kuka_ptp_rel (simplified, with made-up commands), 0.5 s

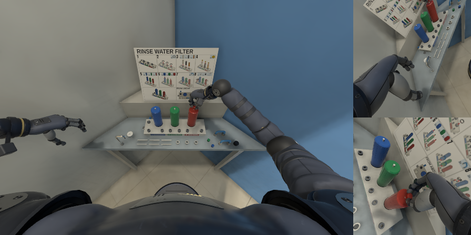R joints 41 31 -43 99 47 -72 5, 566 -105 218, 0 0 -100, 77 64 0, 10, tips 15 33 124, 24 59 125, 7 59 125, -10 43 56, -22 42 51. L joints 29 115 -61 119 139 -28 -63, 347 443 282, 1 0 -100, -79 62 0, 68, tips 15 -5 124, 24 -89 126, 6 -88 125, -10 -40 66, -22 -39 60. Torso joints 888. Base. Head 0 55. Camera 122 0 738, 57 0 -82, 0 -100 0

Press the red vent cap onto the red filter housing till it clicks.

R: PTP_REL {A1 -0.46, A2 -0.09, A3 -0.18, A4 -0.49, A5 -0.30, A6 0.74, A7 -0.30}
R: GRIP(0.0)
L: GRIP(68.2)
